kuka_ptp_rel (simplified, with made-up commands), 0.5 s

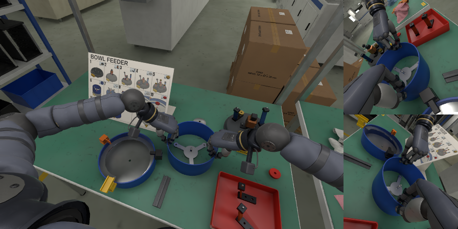R joints 62 40 -80 113 69 -54 -3, 437 -27 909, 0 1 -100, 28 96 1, 0, tips 14 43 124, 21 54 125, 4 53 125, -10 41 58, -21 40 53. L joints 46 58 -60 116 81 -58 -24, 436 158 909, 0 0 -100, -30 95 0, 0, tips 15 -41 124, 22 -52 126, 6 -51 125, -10 -40 59, -21 -40 53. Torso joints 727. Base. Head 20 48. Camera 125 27 1437, 63 23 -74, 34 -94 0

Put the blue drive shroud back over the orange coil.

R: PTP_REL {A1 2.91, A2 0.25, A3 1.97, A4 2.06, A5 2.74, A6 -3.15, A7 1.53}
R: SET_ring({ring_x -0.5, ring_y 0.4, ring_z -0.9})
R: SET_little({little_x -0.4, little_y 1.0, little_z -1.5})
L: PTP_REL {A1 2.93, A2 0.59, A3 1.78, A4 2.07, A5 2.27, A6 -3.32, A7 2.21}
L: SET_ring({ring_x 0.1, ring_y -0.8, ring_z -1.0})
L: SET_little({little_x -0.5, little_y -1.0, little_z -1.1})
